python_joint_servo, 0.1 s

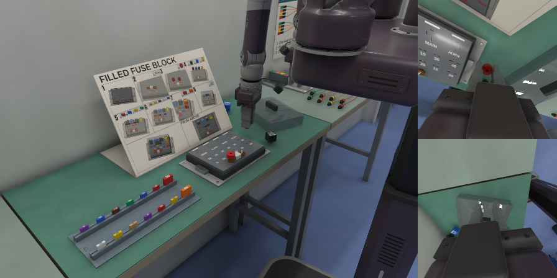R joints 37 39 43 100 -9 -2 71, 292 -362 131, 0 1 -100, -99 16 0, 26. L joints -44 83 -10 100 0 6 51, 345 -84 61, 1 -1 -100, 12 -99 1, 23. Torso joints 893. Base. Camera -96 810 554, 48 -72 -49, -83 -56 1
right.servo_j([0.643, 0.679, 0.753, 1.744, -0.153, -0.036, 1.245])
right.gripper.move(0.026)
left.servo_j([-0.764, 1.448, -0.176, 1.741, -0.008, 0.111, 0.892])
left.gripper.move(0.023)
torso.move(0.893)
base.move(0.000, 0.000, 0.000)

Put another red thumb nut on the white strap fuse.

left.servo_j([-0.744, 1.400, -0.140, 1.816, -0.091, 0.056, 1.237])
left.gripper.move(0.013)
